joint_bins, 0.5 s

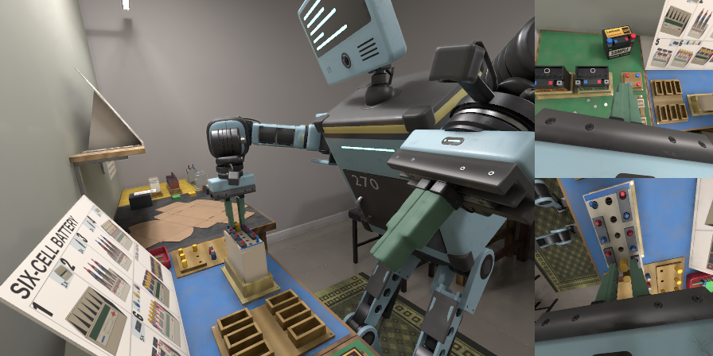R joints 129 34 -97 104 -81 87 -21, 487 -137 157, 0 0 -100, 100 1 0, 19. L joints 142 82 -95 128 80 -66 36, 496 342 284, 69 -17 -70, -24 -97 0, 0. Torso joints 407. Base. Camera 674 485 408, -41 -88 -22, -89 44 -10

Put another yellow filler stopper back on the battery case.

129 128 129 128 129 129 128 0 128 128 128 128 128 128 128 1 128 128 128 128
